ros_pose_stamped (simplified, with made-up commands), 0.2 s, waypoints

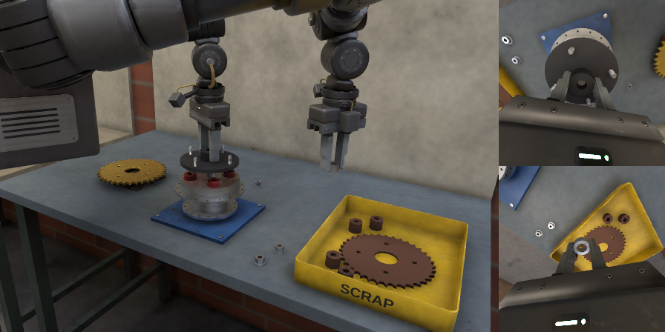R 568 -237 183, 0 0 -100, 100 -4 0, 26. L 406 -7 160, 0 0 -100, 3 100 0, 42. Base. Camera 0 -787 471, 52 78 -36, 84 -54 3
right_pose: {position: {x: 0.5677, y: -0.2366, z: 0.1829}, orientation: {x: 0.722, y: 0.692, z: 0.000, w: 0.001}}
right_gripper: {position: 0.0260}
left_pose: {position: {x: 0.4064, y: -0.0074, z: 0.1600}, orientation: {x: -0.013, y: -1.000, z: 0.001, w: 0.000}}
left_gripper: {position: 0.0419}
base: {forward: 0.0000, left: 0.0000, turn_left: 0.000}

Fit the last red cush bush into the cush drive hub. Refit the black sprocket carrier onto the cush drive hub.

right_pose: {position: {x: 0.5673, y: -0.2366, z: 0.1832}, orientation: {x: 0.722, y: 0.692, z: 0.000, w: 0.002}}
right_gripper: {position: 0.0000}
left_pose: {position: {x: 0.4066, y: -0.0075, z: 0.1559}, orientation: {x: -0.013, y: -1.000, z: 0.000, w: 0.000}}
left_gripper: {position: 0.0321}
base: {forward: -0.0001, left: 0.0000, turn_left: 0.000}
